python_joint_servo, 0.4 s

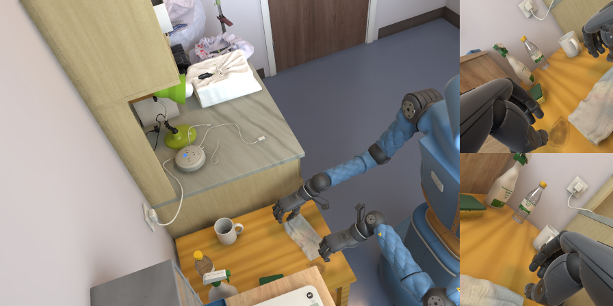R joints 25 17 -11 100 1 -48 21, 661 -263 563, 35 0 -94, 94 -3 35, 18, tips 17 29 123, 25 64 125, 6 64 125, -14 64 121. L joints 72 10 -90 101 2 -88 87, 566 -50 607, 25 -2 -97, -96 7 -25, 18, tips 17 -30 123, 25 -64 124, 6 -65 124, -14 -64 121. Torso joints 133. Camera 857 520 1914, -5 -67 -74, -94 28 -19
right.servo_j([0.439, 0.295, -0.196, 1.749, 0.022, -0.844, 0.359])
right.gripper.move(0.018)
right.move_thumb(0.017, 0.029, 0.123)
right.move_index(0.025, 0.064, 0.125)
right.move_middle(0.006, 0.064, 0.125)
right.move_ring(-0.014, 0.064, 0.121)
left.servo_j([1.249, 0.175, -1.563, 1.768, 0.034, -1.530, 1.520])
left.gripper.move(0.018)
left.move_thumb(0.017, -0.030, 0.123)
left.move_index(0.025, -0.064, 0.124)
left.move_middle(0.006, -0.065, 0.124)
left.move_ring(-0.014, -0.064, 0.121)
torso.move(0.133)

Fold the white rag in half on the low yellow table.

right.servo_j([0.660, 0.290, -0.232, 1.628, 0.161, -1.197, 0.306])
right.move_thumb(0.017, 0.028, 0.124)
left.servo_j([1.258, 0.196, -1.558, 1.792, 0.037, -1.523, 1.507])
left.move_index(0.025, -0.065, 0.124)
